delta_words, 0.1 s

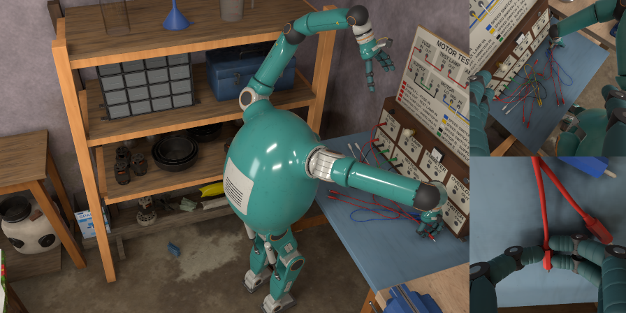R 797 1346 1046, 13 98 -17, 92 -6 39, 5, tips 0 -13 129, 12 9 130, -12 11 130. L 517 738 1268, 47 85 -24, -60 11 -79, 126, tips 0 75 145, 12 -74 147, -12 -74 147. Base. Camera 1350, 0 66 75, 100 0 0

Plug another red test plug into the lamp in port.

R left 1 up 26 tipaway 0 close 5t500515490i500488493m500487493 L right 0 B500500500
